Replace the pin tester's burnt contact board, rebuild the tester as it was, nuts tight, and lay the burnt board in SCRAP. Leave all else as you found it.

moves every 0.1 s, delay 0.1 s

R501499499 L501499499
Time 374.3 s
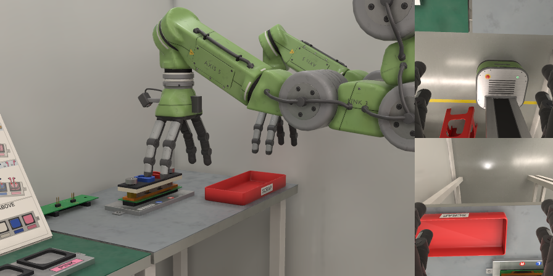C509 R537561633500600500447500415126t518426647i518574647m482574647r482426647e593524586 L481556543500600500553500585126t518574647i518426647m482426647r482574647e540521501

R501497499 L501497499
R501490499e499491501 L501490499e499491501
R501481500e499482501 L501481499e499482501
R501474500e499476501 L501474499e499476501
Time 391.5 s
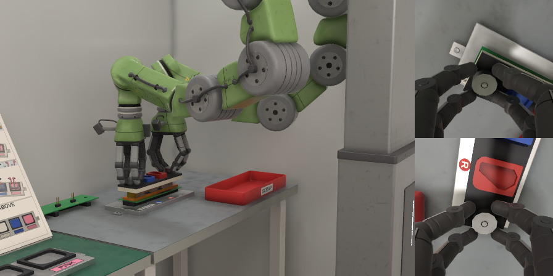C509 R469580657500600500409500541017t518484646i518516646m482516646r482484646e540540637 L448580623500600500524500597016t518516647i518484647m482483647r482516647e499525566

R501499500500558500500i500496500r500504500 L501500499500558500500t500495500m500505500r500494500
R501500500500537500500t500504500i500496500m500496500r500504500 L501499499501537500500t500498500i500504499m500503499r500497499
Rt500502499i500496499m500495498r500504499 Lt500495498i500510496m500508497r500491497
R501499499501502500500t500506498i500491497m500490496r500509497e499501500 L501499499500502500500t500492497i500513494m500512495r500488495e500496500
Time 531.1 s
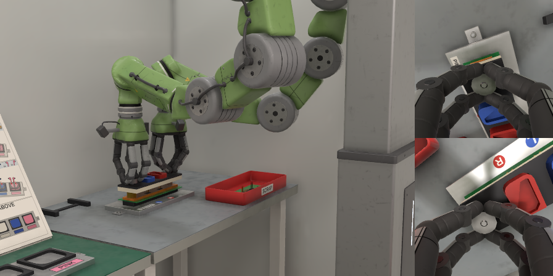C509 R469580657500600501406500465000t519492646i518508646m482509646r482493646e540541637 L448580623500600500449500586000t519507645i518492646m482493645r482508645e499526566

R501500499500562501500 L501499499500562500500t499500500i500502499m500501500r500498499
R501499499500562500500 L501500500500562500500r500499500
R501499499499562500500i500501500 L501500500500562500500t500501500i500501500m500500499
R501499499500561501500t500497501i500504501m500503501r500496501 L501499500501562500500t500504500i500498500m500497500r500503500
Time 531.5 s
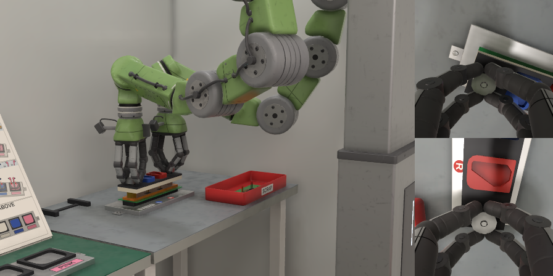C509 R469580657500600501414500550001t519491646i518508646m482509646r482493646e540542637 L448580623500600500534500594000t519508646i518491646m482493646r482508646e499523566

R501500499500549500500t500494501i500507501m500506501r500493501e500503500 L501500499500549500500t500507500i500494500m500493500r500507500e500479500
R501500499500525500500t500494501i500507501m500507501r500492501 L501500499500525500500t499507501i500494500m500492501r500508501
R501499500500507500500t500496500i500506500m500506500r500493500 Lt499506501i500494500m500492501
Ri500505500m500503500r500496500 Lt500503501m500496501
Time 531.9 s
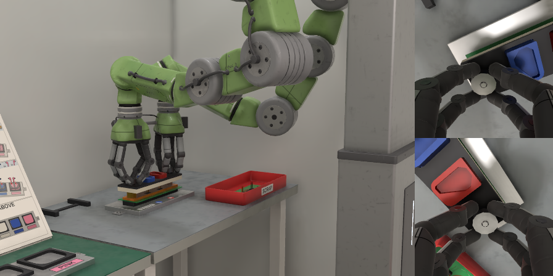C509 R469580657500600500462500593012t519486647i518513647m482514647r482487646e539543637 L448580623500600500585500553011t519514646i518487646m482487646r482513646e499517565

Ri500502500m500501500r500499500 Lt500501500i500499500m500499500r500501500
R501500500500487500500i500500501 L501499500500488500500
R501500500500465500500i500499500 L501499500500466500500
R501499500500449500500 L500499500500448501500
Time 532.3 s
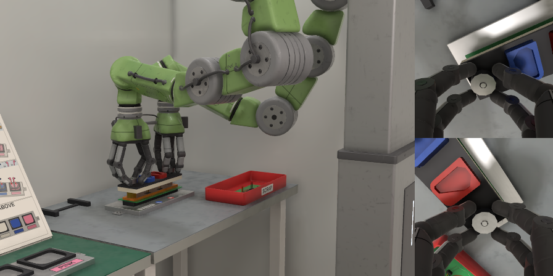C509 R469580657500600500457500590017t519484647i518517647m482516647r482484646e539543637 L448580623501600500582499558017t518516647i518484646m482484646r482516647e499517565

R501499499500443500500 L501500499500442500500
R500499499500442500500 L501499499500442500500
R501499499500441500500 L501499499500442500500
R501499500500441500500 L501499500500441500500
